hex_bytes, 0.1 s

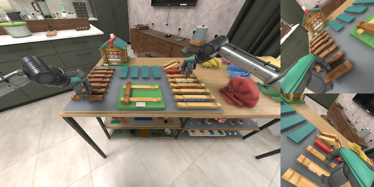R 273 304 496, 0 100 1, -1 -1 100, 32, tips 15 23 124, 24 70 125, 6 71 125, -10 40 66, -22 39 60. L -274 330 344, 1 100 -1, 0 -1 -100, 31, tips 15 -24 124, 24 -70 126, 6 -70 125, -10 -41 66, -21 -39 59. Base. Head 0 29. Camera 376, 0 68 73, 100 0 0

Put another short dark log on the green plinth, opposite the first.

800800800800800800A9B8008008008008008008008008008008008008008008007FC80B810800800800ABA800800800800800800800800800800800800800800800800800800800800
